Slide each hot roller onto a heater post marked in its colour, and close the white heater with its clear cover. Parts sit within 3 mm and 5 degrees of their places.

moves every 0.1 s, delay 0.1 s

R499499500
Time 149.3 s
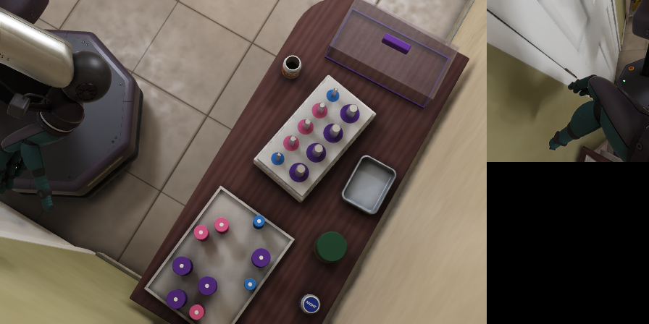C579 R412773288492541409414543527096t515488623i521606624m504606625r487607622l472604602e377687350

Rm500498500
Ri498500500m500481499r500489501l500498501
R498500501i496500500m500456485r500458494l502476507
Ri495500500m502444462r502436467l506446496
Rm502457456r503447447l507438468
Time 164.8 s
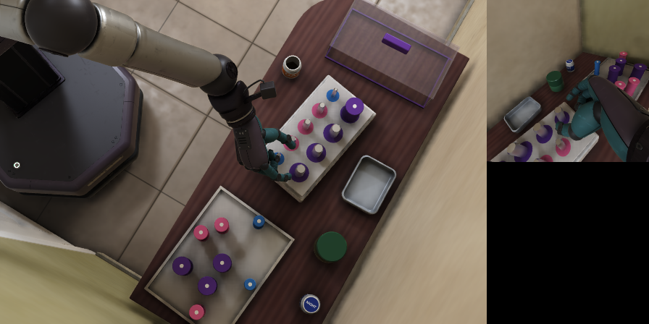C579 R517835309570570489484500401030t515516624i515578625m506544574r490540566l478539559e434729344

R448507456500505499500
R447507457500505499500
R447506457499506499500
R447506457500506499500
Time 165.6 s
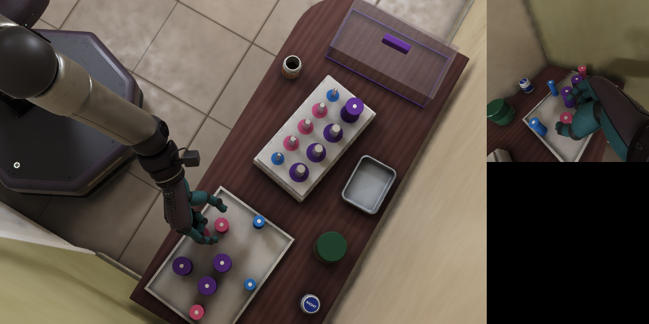C579 R484840279570569480473500404030t515516624i515578625m506544574r490540566l478539559e421726327

R449506458500503499500
R456506464500502500500
R465505472
R479502483500501500500
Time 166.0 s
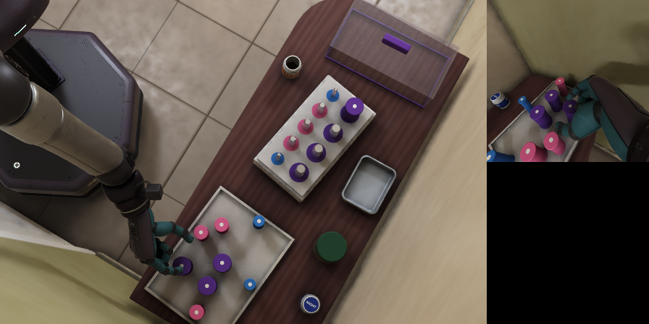C579 R468843265570568478470500405030t515516624i515578625m506544574r490540566l478539559e413727318

hold
hold
hold
hold
hold
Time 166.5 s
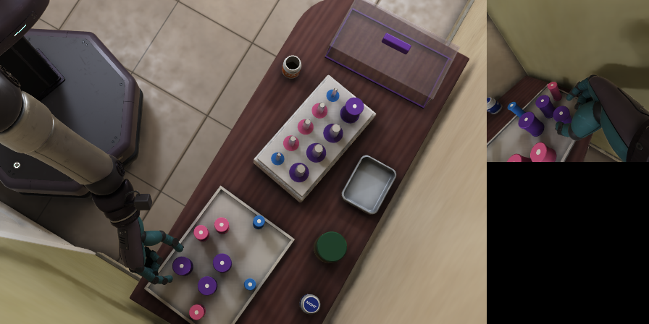C579 R466843264570568478469500405030t515516624i515578625m506544574r490540566l478539559e411727316

hold
R500499500
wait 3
R501505500
R503511499
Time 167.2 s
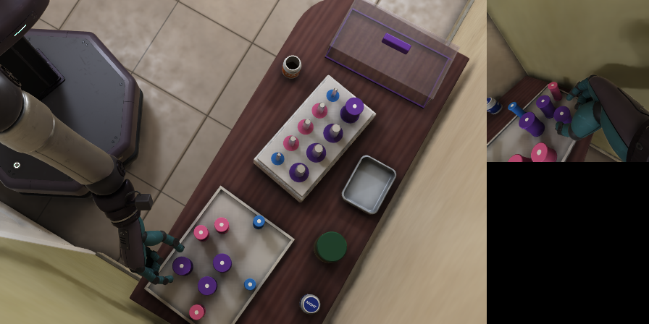C579 R467843264570568478469500405030t515516624i515578625m506544574r490540566l478539559e412727316

R505516498
R506516498t500505500i500495500
R505512499
R503508499i500495500
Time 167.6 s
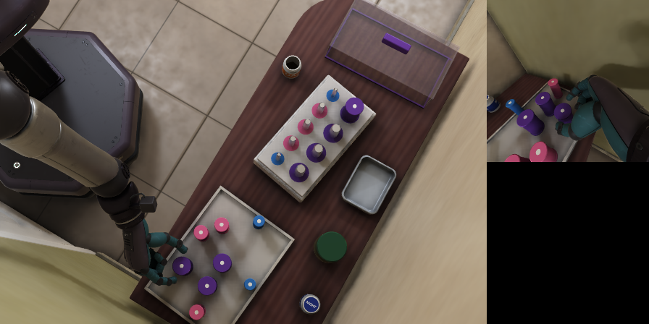C579 R469848263570568478469500405025t515519624i515575625m506544574r490540566l478539559e414732315

Rt500504500i500495500
Rt500504500i500495500
Ri500495500
Rt500499500i500499500
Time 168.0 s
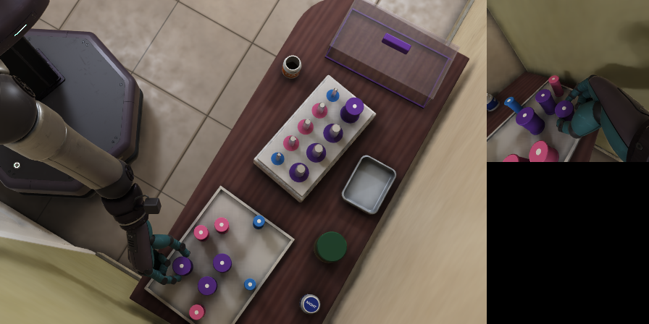C579 R469849263570568478469500405020t515522624i515571626m506544574r490540566l478539559e414733314

R499497501t501506499i501493499m500500499r500500499l501500499
R499493501t501513497i502487497m500500497r500500497l501500497
R499481501t501518496i502483495
R501468502m500500497r500500497
R509456509t502517496i502483495m500500497r500500497l501501497
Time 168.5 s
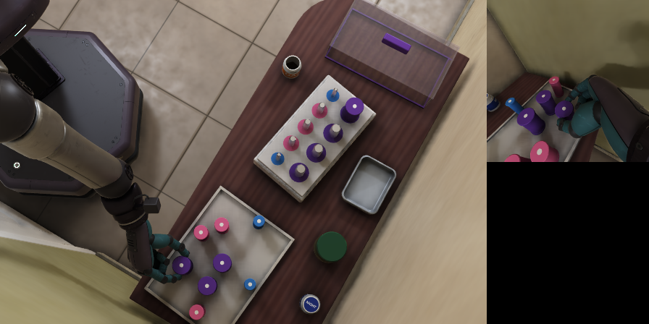C579 R469844263570568478469500405018t515523624i515569625m506544571r490540563l479539557e413729316

R519452518500499500500t502518496i502484496m500500497
R532459529500497500500m500500497r500500497
R541471536500496500500m500500497r500500497l500500498
R547483541500495500500
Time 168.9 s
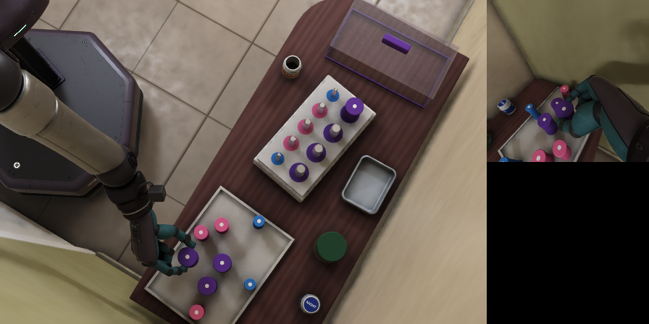C579 R479830272570568480472500404018t515523624i515569625m506544567r490540560l479540554e414718327

R548489543500495500500m500500497r500501497l500500498
R548492544500494500500
R548492544500494499500
R548492543500494499500m500501498r499501499l500501499
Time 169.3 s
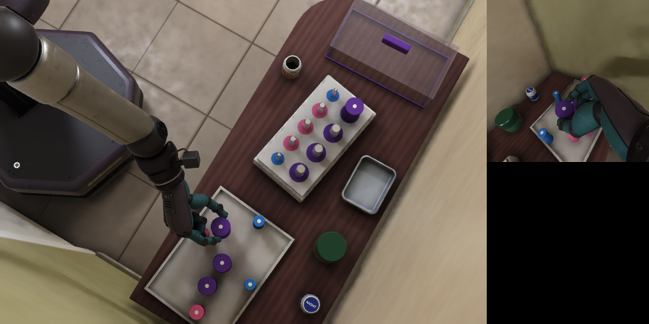C579 R496827287571568484478500402018t515523624i515569625m506544564r490541557l479540552e421718336

R548492543500495500500
R548492543500495500500
R548492543500494500500r500501499l500501499
R548493543500494499500
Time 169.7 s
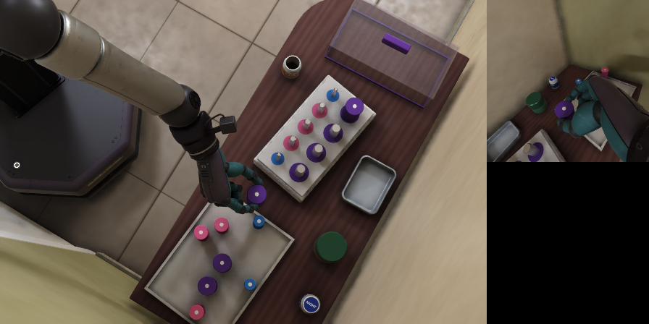C579 R513825302572568489484500401019t515523624i515569625m506545563r490541557l478541551e427720344

R548493543500494500500
R548492543500494500500
R548493543500494500500
R548495544500495499500
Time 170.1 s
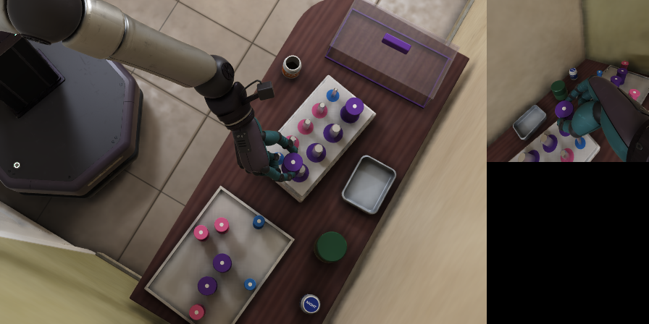C579 R528823316572569493491500400019t515523624i515569625m506545563r490542556l478542551e433725350

R546498542500496499500
R540501537
R531504529
R518504517
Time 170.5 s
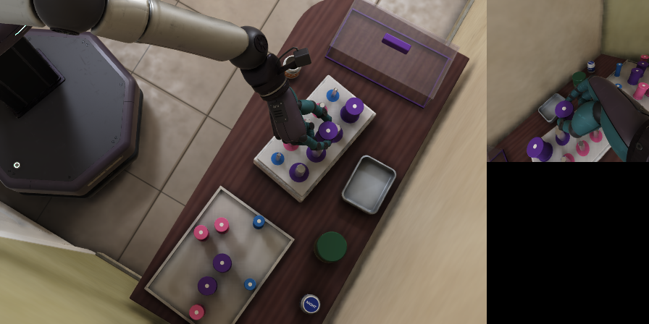C579 R544823330573568496495500400019t515523624i515569625m506545563r490542556l478542551e440733356

R507502508
hold
hold
hold
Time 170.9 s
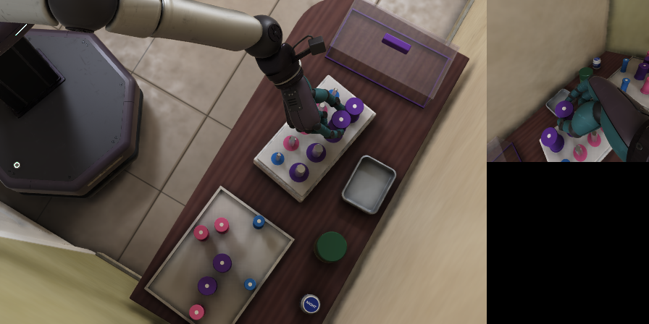C579 R547824333573568497495500400019t515523624i515569625m506545563r490542556l478542551e441735357

hold
hold
R498498499
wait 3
R499502500
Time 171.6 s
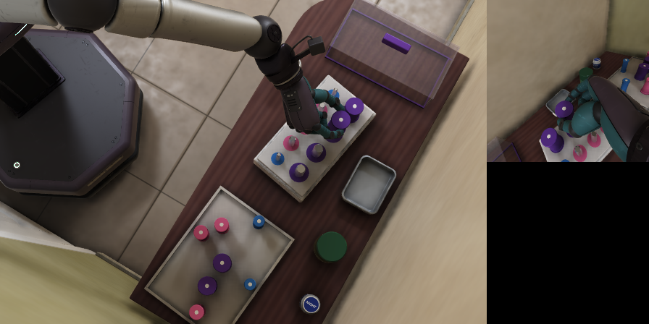C579 R547824333573568497495500400019t515523624i515569625m506545563r490542556l478542551e441735357

R499506500
R499509500
R499511500
R498516500
